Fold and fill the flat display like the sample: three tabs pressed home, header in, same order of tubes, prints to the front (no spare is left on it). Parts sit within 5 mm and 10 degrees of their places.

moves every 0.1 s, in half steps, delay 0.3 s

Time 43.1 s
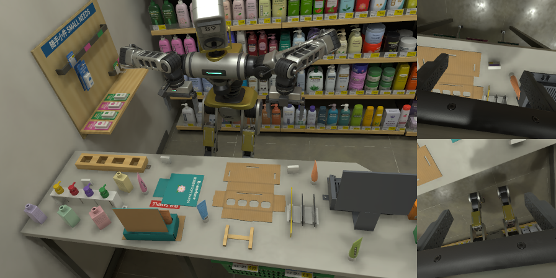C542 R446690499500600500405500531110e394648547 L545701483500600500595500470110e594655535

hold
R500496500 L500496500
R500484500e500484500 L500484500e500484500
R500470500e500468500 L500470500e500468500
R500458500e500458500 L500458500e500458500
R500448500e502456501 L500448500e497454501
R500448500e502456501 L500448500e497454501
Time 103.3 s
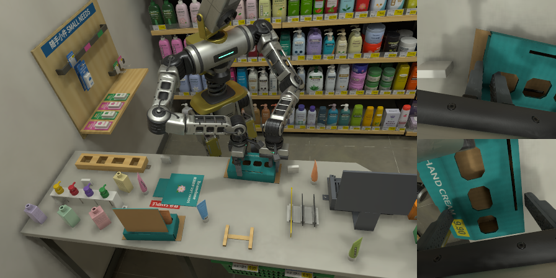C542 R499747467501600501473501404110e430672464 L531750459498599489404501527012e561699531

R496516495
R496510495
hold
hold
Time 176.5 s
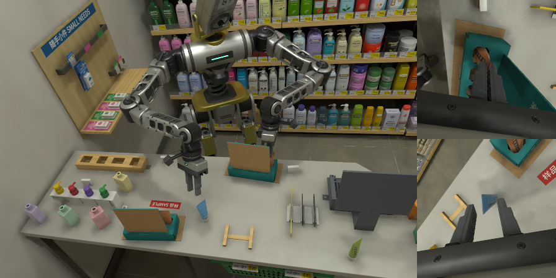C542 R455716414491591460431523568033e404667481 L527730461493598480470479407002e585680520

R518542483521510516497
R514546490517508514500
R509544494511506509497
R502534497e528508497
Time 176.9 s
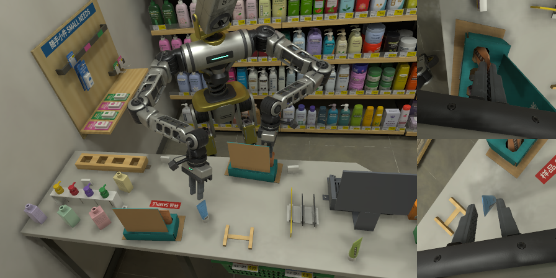C542 R457721411480594471433509574027e419669477 L527730461493598480470479407002e585680520

R501524498499500502497
R500512500
R500506500500500500497
hold
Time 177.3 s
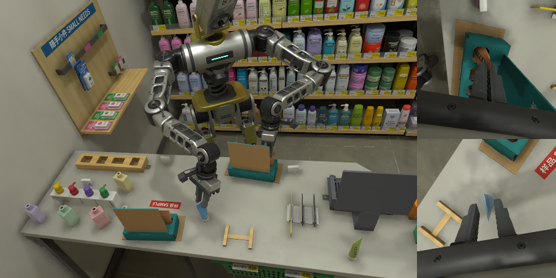C542 R459730410474594478436500577021e427671476 L527730461493598480470479407002e585680520

R500500500500500500497
hold
R500500500500500500497
R500500500
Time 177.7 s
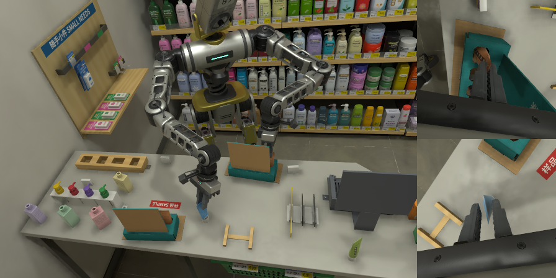C542 R459731410474594478436500577015e427671476 L527730461493598480470479407002e585680520

R500500500500500500497
hold
R500500500500500500497
hold
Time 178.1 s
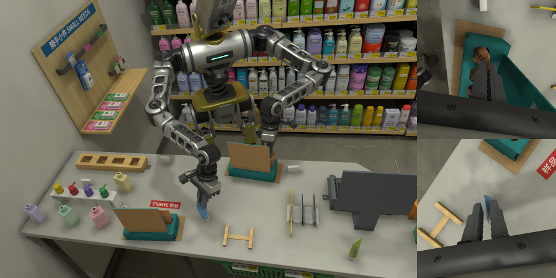C542 R459731410474594478436500577008e427671476 L527730462493598480470479407002e585680520

hold
hold
hold
hold
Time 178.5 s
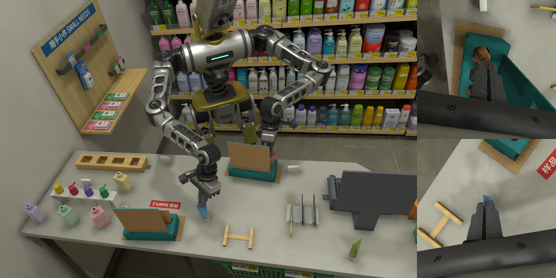C542 R459731410474594478436500577002e427671476 L527730462493598480470479407002e585680520

hold
hold
hold
hold
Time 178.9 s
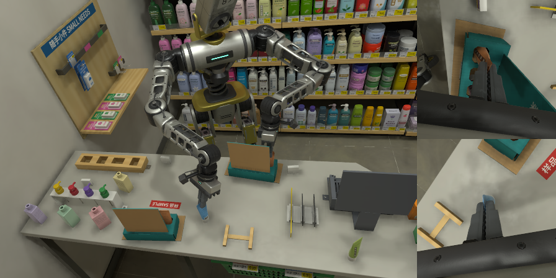C542 R459731410474594478436500577002e427671476 L527730461493598480470479407002e585680520

hold
hold
hold
hold
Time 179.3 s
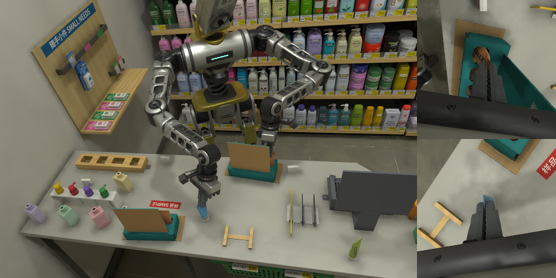C542 R459731410474594478436500577002e427671476 L527730462493598480470479407002e585680520

hold
hold
hold
hold
hold
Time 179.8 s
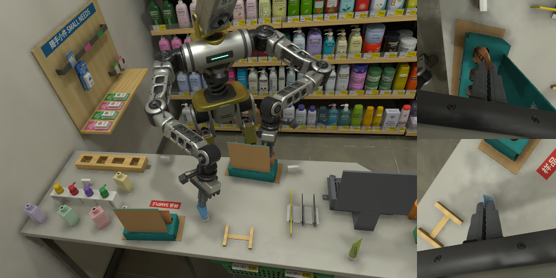C542 R459731410474594478436500577002e427671476 L527730461493598480470479407002e585680520

hold
hold
hold
hold
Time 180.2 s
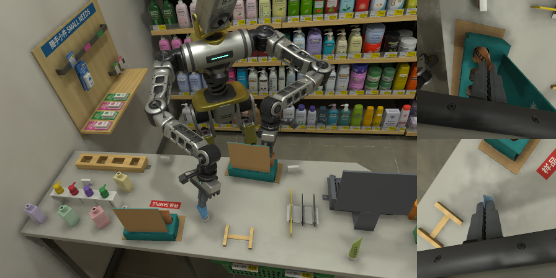C542 R459731410474594478436500577002e427671476 L527730461493598480470479407002e585680520

hold
hold
hold
hold
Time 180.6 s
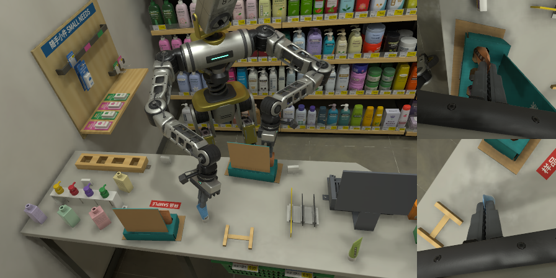C542 R459731410474594478436500577002e427671476 L527730461493598480470479407002e585680520

hold
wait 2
R500496500 L500500500500500500511
R500490500
R501482503500496500500
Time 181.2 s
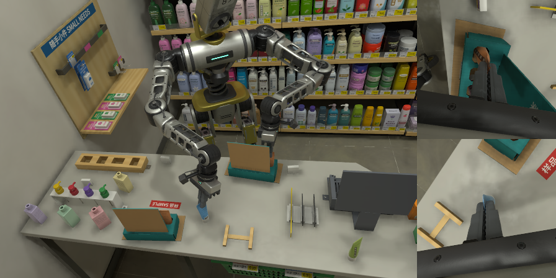C542 R459731410474594478436500577002e427671476 L527730461493598480470479407002e585680520

R501476510500488500500 L500500500500500500513
R499470519500476500500
R496468528500464500500 L500498500
R497470541501450498500 L500488500
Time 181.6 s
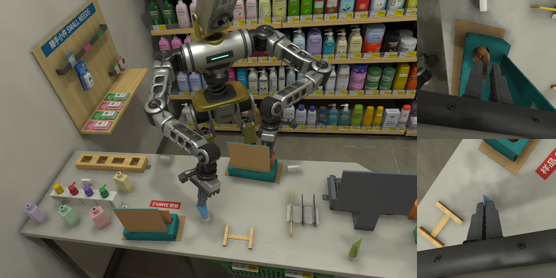C542 R459728411474594477434500575002e424670476 L527730461493598480470479407025e585680520

R496472553501436498500 L502476504
R497476563500424500500e410482527 L507464512
R497482570500416500500 L517460521
R496486574502410501500 L532468538
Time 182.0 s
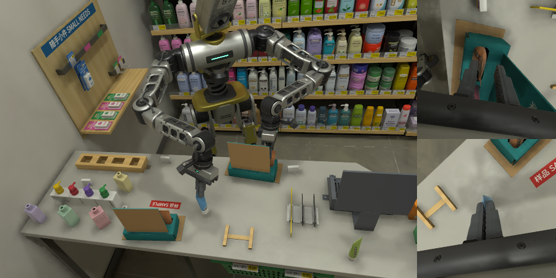C542 R459722418483594471414500551002e409667479 L527729462493598480470479407026e585679520

R498486575502408501500 L548478551
R498486578500406500500 L562490565
R500488579500406500500 L572498577
R501490578502408501500e449492540 L577500580e562486594
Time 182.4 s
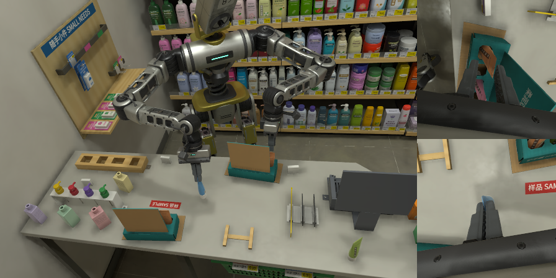C542 R458718433504594466401500489002e390665487 L532721468493598480469479407026e593676526

R503492579502408501500 L577500580e557480603
R506492578500406500500 L575500579
R508492578500406500500 L574502580
R510494579502408501500 L577502580
